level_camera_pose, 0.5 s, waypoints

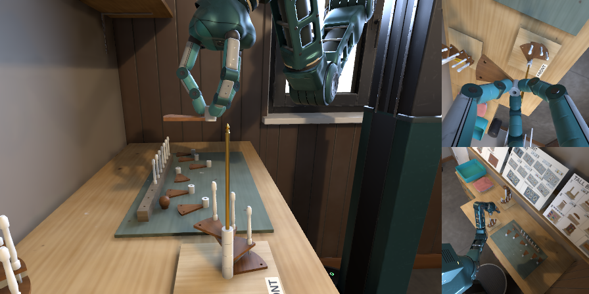R -15 50 387, -16 96 -21, 98 14 -13, 12, tips 0 -14 152, 11 7 152, -13 8 152. Base. Camera 337, 0 28 96, 100 1 0
R496513347484596479598514487012t500500500i500500500m500500500 B500500500

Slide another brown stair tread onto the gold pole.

R502510336491598485600509498000t500509495i488494493m513492493
